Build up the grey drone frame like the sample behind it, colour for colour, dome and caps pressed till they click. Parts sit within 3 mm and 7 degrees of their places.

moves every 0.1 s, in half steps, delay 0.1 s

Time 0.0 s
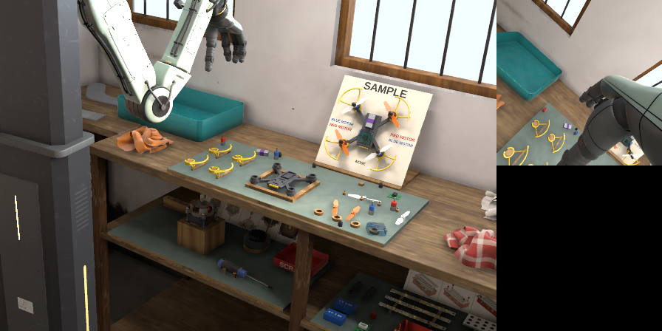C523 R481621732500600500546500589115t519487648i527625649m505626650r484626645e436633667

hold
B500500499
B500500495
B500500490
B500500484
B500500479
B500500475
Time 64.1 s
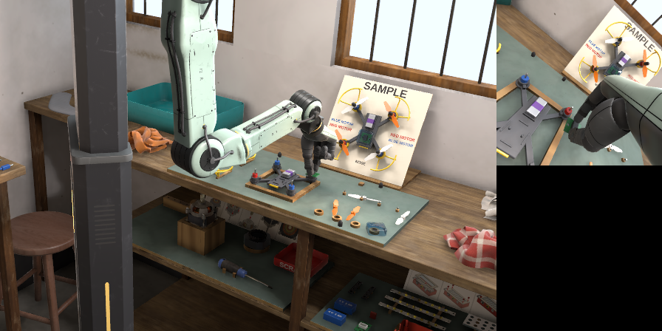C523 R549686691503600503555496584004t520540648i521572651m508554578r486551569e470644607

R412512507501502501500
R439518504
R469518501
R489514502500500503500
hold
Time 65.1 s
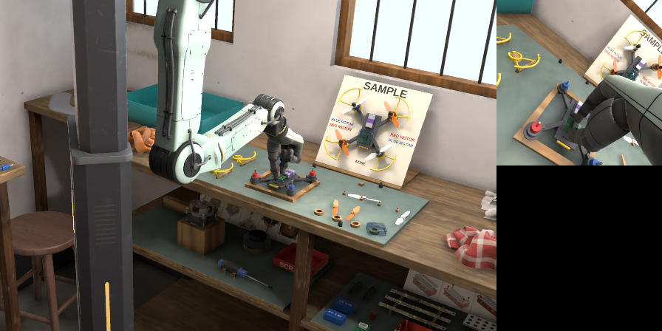C523 R528690693501600503556497583004t520540648i521572651m508554578r486551569e460643597

R500502500
R500506500500504500500
R501510499
R501510499
R500508500
R500506500499502499500
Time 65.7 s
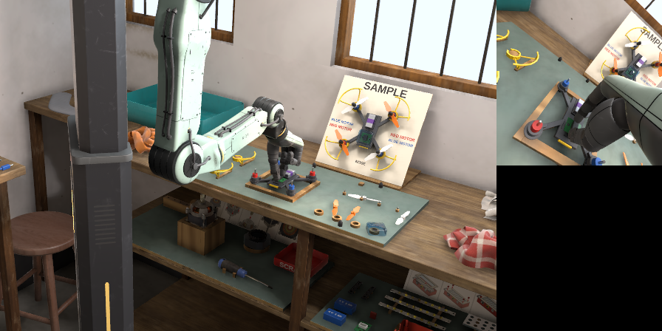C523 R528692692501600503558497582004t520540648i521572651m508554578r486551569e460643596

R500506500
R500506500500500500500
R500506500
hold
R500500500
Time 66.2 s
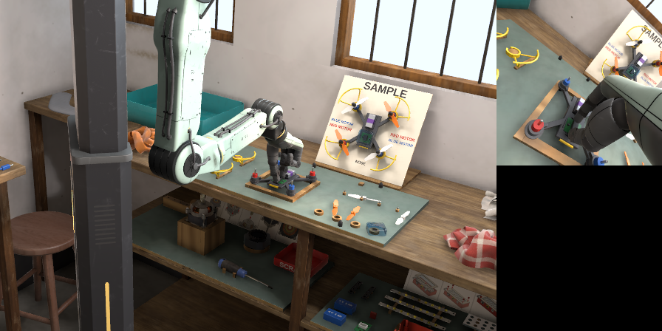C523 R528693692502600503558497581004t520540648i521572651m508554578r486551569e460643596

hold
hold
hold
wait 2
Rt501505499i501495498
R500498500t500502500i500498500
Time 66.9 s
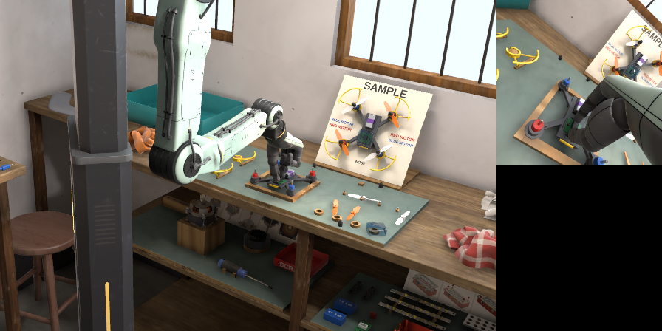C523 R528693692502600503558497581004t520540649i521572651m508554578r486551569e460643596

Rt500499500i500501500
hold
Rt500499500i500501500
R500498500t500499500i500501500
R500488500t500497500i499503500
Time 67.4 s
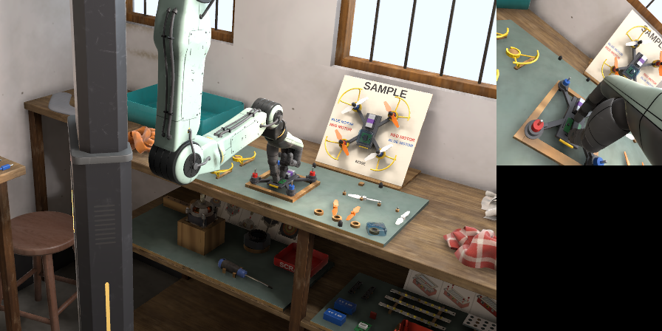C523 R528693692502600503558497581007t519538649i521574651m508554578r486551569e460643596

R500478500t500494500i499507500m500500502r500499503
R500472500t500495500i499506500m500499506r500498506
R500472500t500497500m500500505r500498508
R500484500m500499507
Rm500499506r500499504
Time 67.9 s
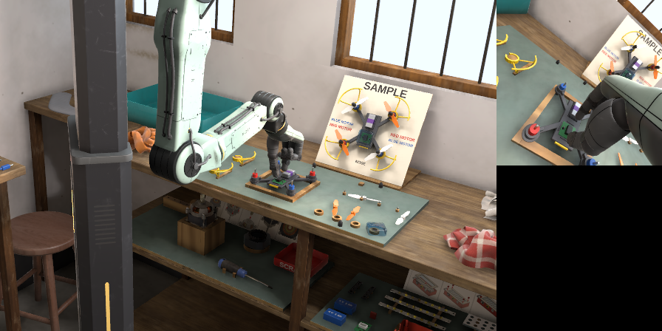C523 R528687692502600503558496581015t519532649i520580651m508553582r486549575e461643597

Ri500499499
Rm500500503r500500502
R501498499i499500500r500500501
R506490495500502500500t500496500i499504500
R515480487501506501500t500493500i499507500m500500501
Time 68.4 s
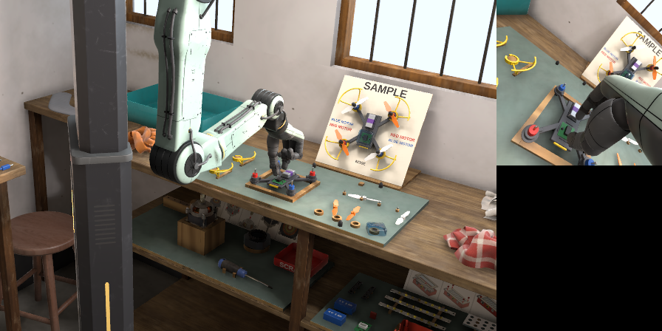C523 R528686692502600503558497581015t519532649i520580650m508552589r486549579e461643597

R534482466503514503500t500490500i499510500
R552488445503524503500t500489500i499511500
R567494428503530503500t500491500i500508500
R576498420503534503500
R579500417504536502500
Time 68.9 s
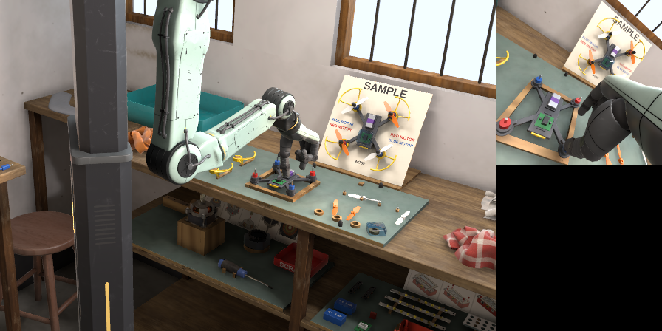C523 R540682681500600505571496570034t519520649i519593650m508552589r486548580e459643597

R581500416504538502500
R581500416503536503500
R581500416504536502500
R581502416503538500500
R581500416503538500500
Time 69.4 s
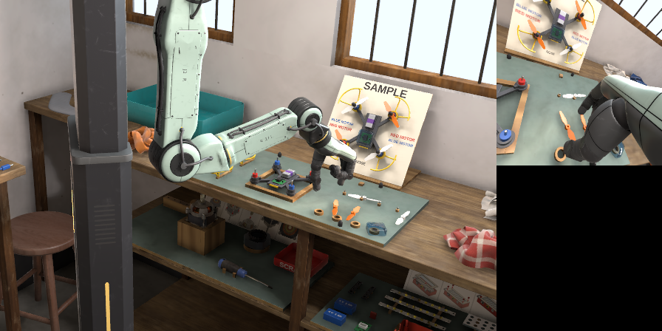C523 R562682658499599511591496542037t519517649i520594650m508552589r486548580e459643601

R579500415503536500500
R579502418503536500500
R570512426503532500500
R560522438501528499500
R540526458500518497500
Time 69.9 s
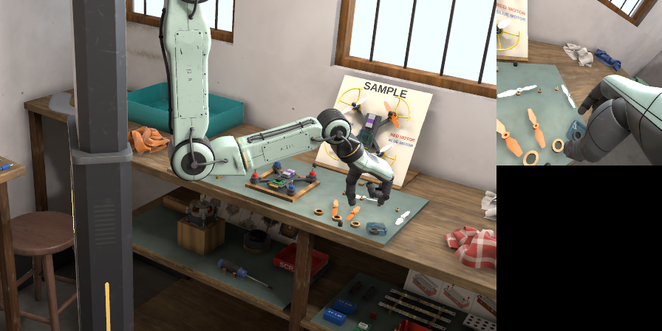C523 R583683636501599516600497509037t519517649i520594650m508552589r486548580e469644604

R519524480500510497500
R507514493
hold
hold
hold
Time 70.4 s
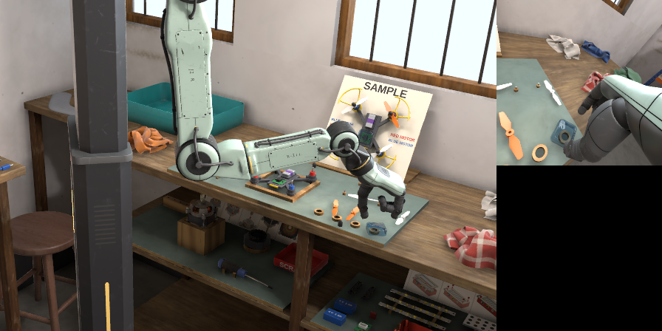C523 R589688630504599517600496500037t519517649i520594650m508552589r486548580e472644605

hold
R501518507499500501500
R502534514
R501538513497502500500
R501536507
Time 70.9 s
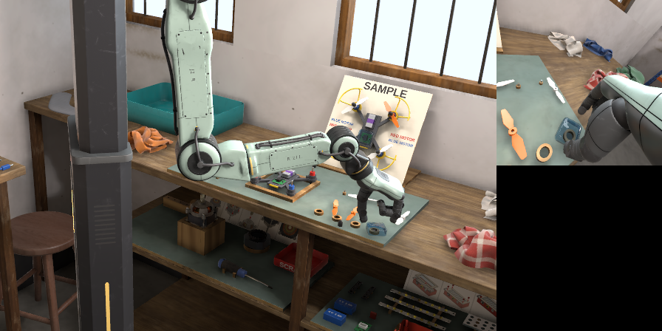C523 R589693632503599516600497500037t519517649i520594650m508552589r486548580e472643605

R500526503
R500514500
hold
hold
hold
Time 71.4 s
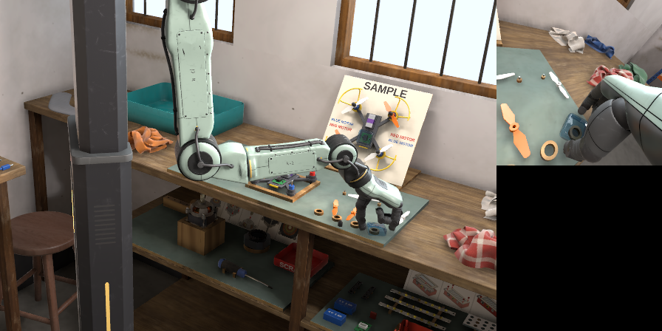C523 R589698632504599515600496499037t519517649i520594650m508552589r486548580e472643605

Rt501506500i500496500
Rt501507500i500493500
Ri500490500
Rt500505500i500494500
Rt499500500i500499500
Rt500511498i501490498m500500498r500500499
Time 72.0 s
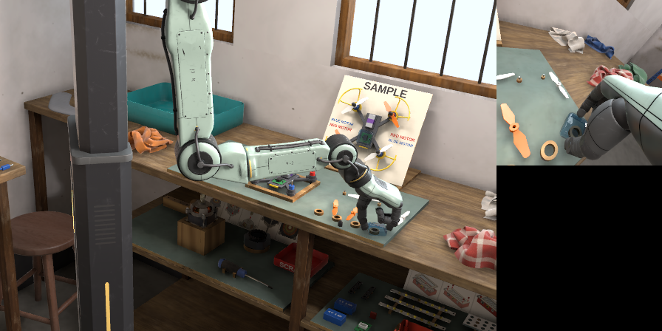C523 R589698632504599515600496499028t520523649i519587650m508552589r486548580e472643605

Rt502521495i503480495m500500496r500500496
Rt502528493i504472492
R500490500m500500496r500500496
R499472501t502528493i504472492m500500496r500500497
R493450507500502500500m500500496r500500497
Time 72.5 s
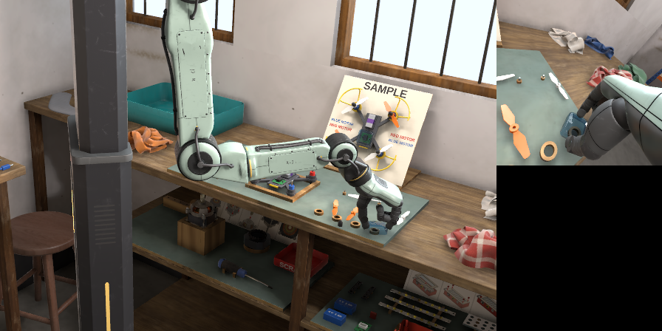C523 R589696632504599515600496499025t520525648i519586650m508552585r487548575e472643605

R479432519500506500500m500500496r500501497
R461434538501510501500
R442452558501516501500m500500496r500501497
R430474569500518500500
R430490572500518500500m500501497r500501497
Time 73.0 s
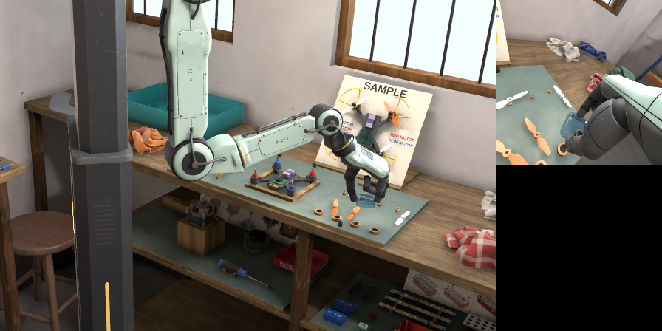C523 R579681642506599515599496489025t519525649i519586650m508552579r486550571e467644604

R431498570500518503500
R432502567500520503500
R433502566501520501500m500501499r500501499
R433502569501518501500
R430502569501518501500
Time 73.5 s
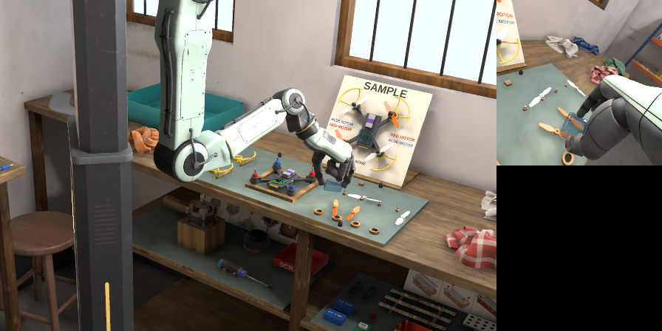C523 R558680663509599513595495469026t519525649i519586650m508554576r486551568e463644601

R431502570501518501500
R430502572500518503500
R427502574500520503500
R424504577500520503500
R426510576501520504500
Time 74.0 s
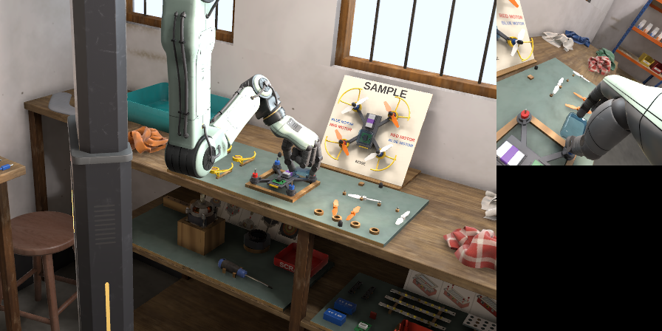C523 R540681680512599512588495453026t519525649i519586650m508554576r486551568e468644606

R439526561501516504500
R457540545500510503500
R478540523500506503500
R493530507
R499516501
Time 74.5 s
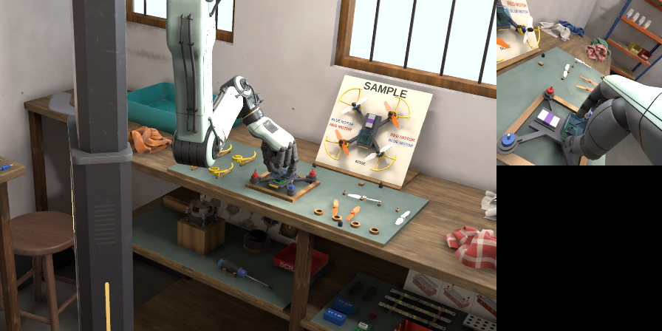C523 R528689692512599510582495443026t519525649i519586650m508554576r486551568e470643618

R500506500
hold
hold
hold
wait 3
R500504500501504499500
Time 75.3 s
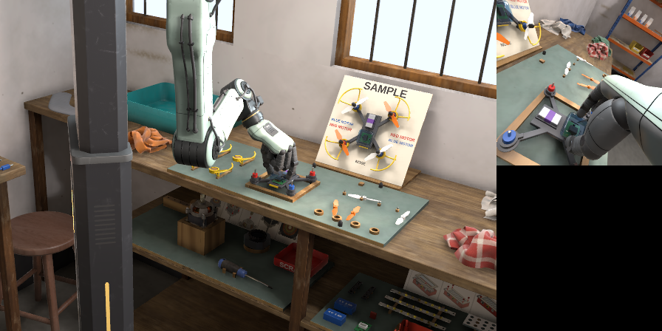C523 R528690692512599510582496443026t519525649i519586650m508554576r486551568e470643618

R500508500503506500500
R500510500503504500500
R501508499
R500506500t503528492
hold
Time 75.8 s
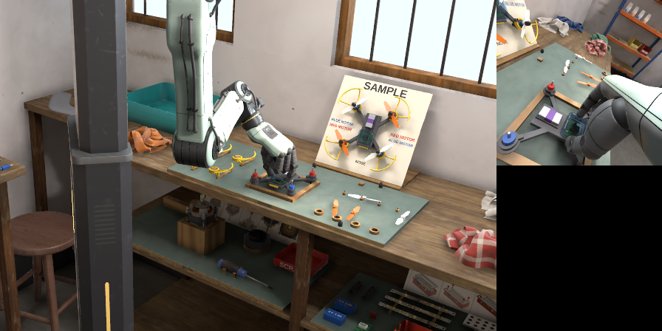C523 R528692692512599512580497441026t519525649i519586650m508554576r486551568e470643618

hold
R500502500
R500508500t504531492i505469491
R500514500
R501518499
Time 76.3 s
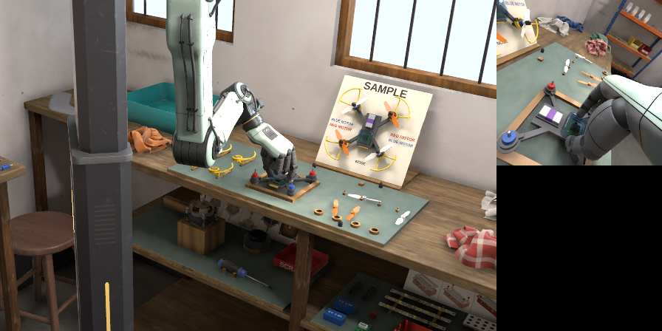C523 R528693692513598512580497441025t520526648i519586650m508554576r486551568e470643618

R501520499
R500522500t502530492
hold
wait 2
R501510499
R501502499t502531492
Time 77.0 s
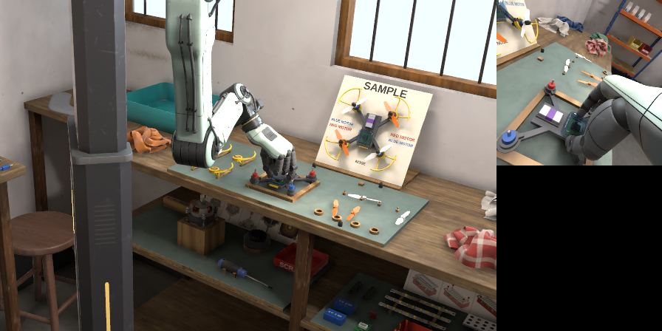C523 R528693692513598513580497441025t520526648i519586650m508554576r486551568e470643617

R501500499
hold
R500502500t503530492i505470491
Rt502529492i504472492
Rt501522495i503478495
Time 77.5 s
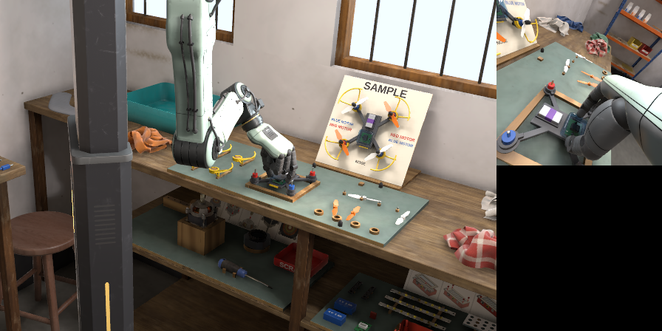C523 R528693692512599512580497441026t520525648i519586650m508554576r486551568e470643618

Rt500507499i501493499
R500500500t500499500i500501500
hold
Rt500499500
Ri501500500
R500498500t500498500i500502500
R500486500t500494500i500507500m500499504r500499503
R500470500t500493500i500508500m500499507r500498507
R500452500t500496500i500505500m500500507r500497508
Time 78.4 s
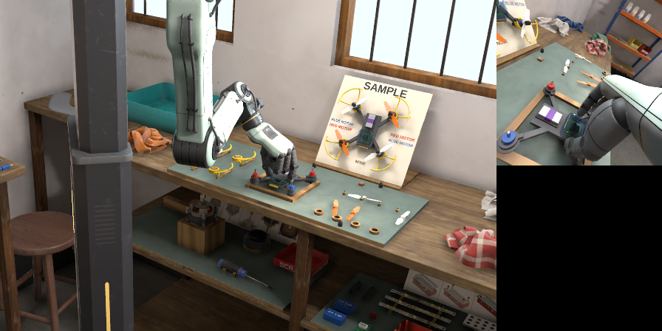C523 R528692692512599512580497441032t520521649i520590650m508554577r486551568e470643618

R500444500i500501500m500500507r500498508
R500450500t500501500m500500506
R500462500m499499505r500500503
R500480500m499499503
Rm500500502r500500501
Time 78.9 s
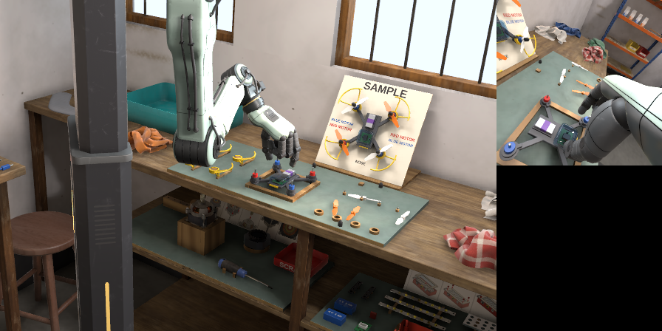C523 R528678692512599512581497441037t520517649i520595650m508553588r487548579e471642619

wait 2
Rt500499500i500501500
Rt500493501i500509501
Rt500482502i500520501
Rt500476500i500526499
Rt500477497i500520497
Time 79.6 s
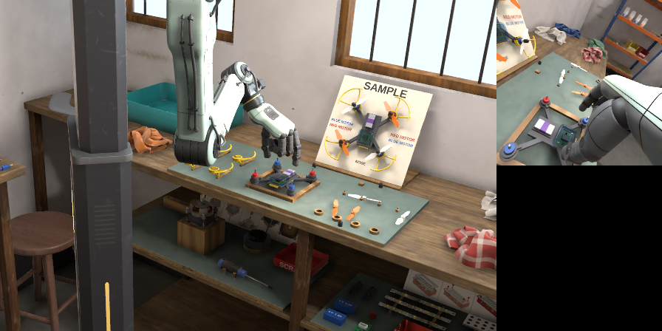C523 R528678692512599512580497441057t519505651i519609651m508553590r487548579e471642620

Rt500486497i500511497
hold
hold
hold
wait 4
R497502508499494501500t500508501i500490502
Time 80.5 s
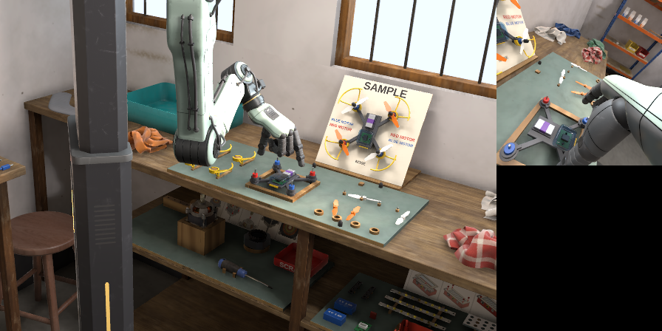C523 R528678692512599512580497441083t519487647i519625648m508553590r487548579e471642620

R492506518499488501500t500511501i500487502
R484510528499480501500t500513501i500485502
R478512539496472501500t500512500i500488500
R475514544496468501500t500511500i500489499
R475514547497466503500t500510499i500490495
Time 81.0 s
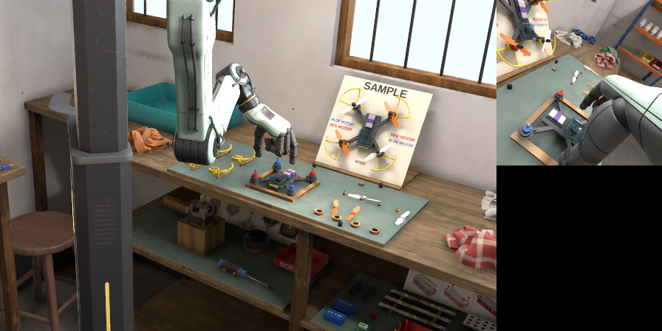C523 R523681701509599510591496459055t520505649i519605650m508553590r487548579e470642621

R474514548497464503500t500510494i500490490
R474514548499464501500t501512486i502491485
R472514547499466501500t502511483i503491485
R472514547496466501500i501497492
R474514548496464501500t501504492i501497496
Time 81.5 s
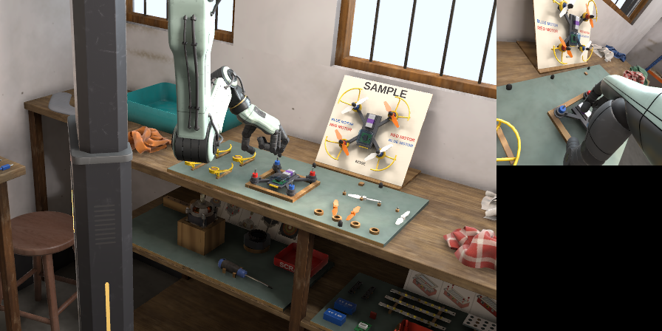C523 R516685713504600509599497489031t521521634i522590632m508553590r487548579e469642622

R474516548497464500500t501505496i500501500
R474516548497466500500t501509497i501495499m500500498r500500499
R474514548497466500500t500499500i500500499m499500500r500500501
R472514547497466500500t500500501i500498499
R472514547497466500500t500498501m500500501r500500501
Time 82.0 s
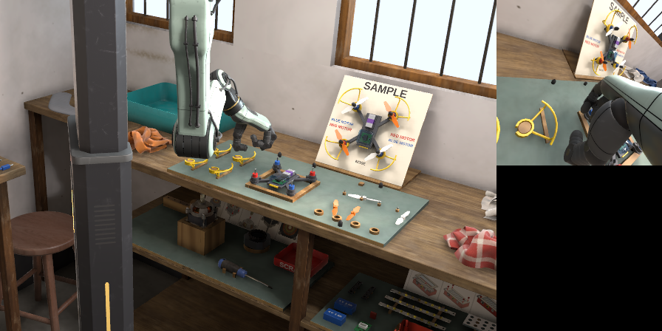C523 R508689726502600505597497523024t522527628i522587630m508553589r487548580e469641627

R474514548497466500500
R474514545497466500500i500499500
R475514541497468500500
R480512537499472499500
R486510523500482500500
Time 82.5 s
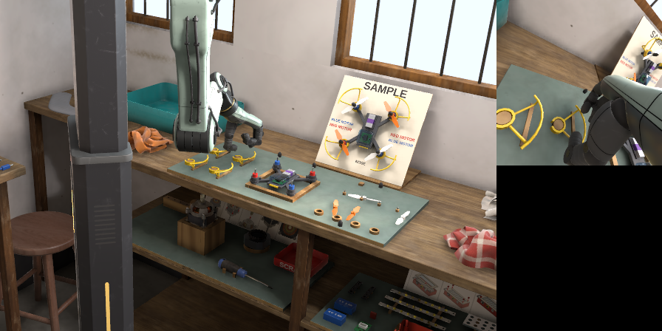C523 R501693740503600501584497554024t522526629i522586630m508553589r487548580e469639633

R492506512500492500500
R498502504
R500502500501498501500
hold
hold
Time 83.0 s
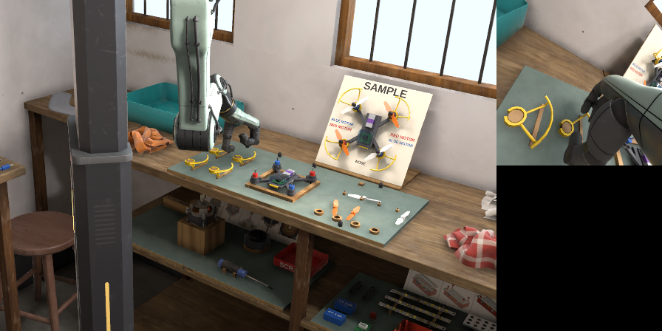C523 R500695741502600501582498558024t522526629i522586630m508553589r487548580e469639634

hold
R496516504501502499500
R493534507
R494540508500502500500
R497536506
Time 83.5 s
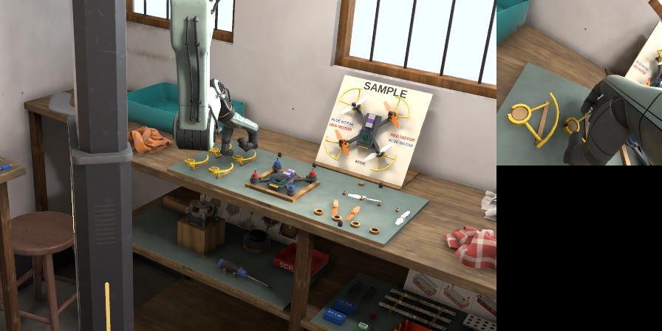C523 R499701742502600502582497557024t522526629i522586630m508553589r487548580e469639635

R499526501
R500514500
R501506499
hold
hold
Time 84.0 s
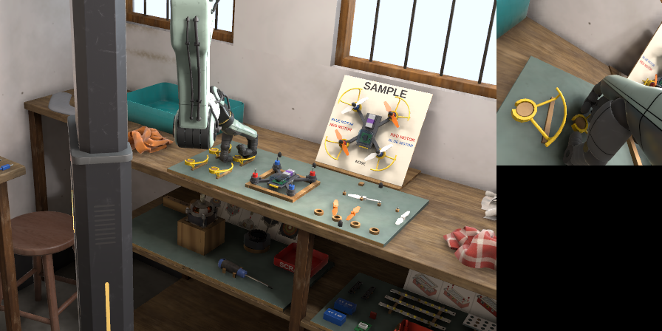C523 R498704743502600502582497557025t523526629i522586630m508553589r487548580e469639636

Rt499502500i500499500
Rt500505500i501495500
Rt500509500i501492500
Rt500509500
Rt500501499i500499499m500500499r500500499
Rt500502499i500499499m500500496r500500496
